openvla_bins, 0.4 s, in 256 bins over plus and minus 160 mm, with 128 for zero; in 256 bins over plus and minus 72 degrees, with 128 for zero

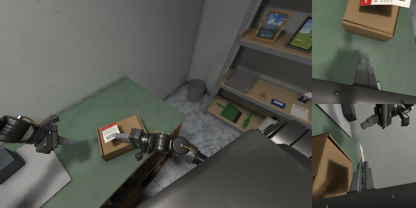R -178 152 612, -97 -9 20, -8 -68 -73, 0. L -391 176 587, 37 45 81, 47 66 -59, 0. Base. Head -30 48. Camera 1519, 0 -67 -74

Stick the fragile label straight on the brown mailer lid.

127 128 128 128 127 127 1 127 129 128 128 128 128 1 128 128 123 128 128
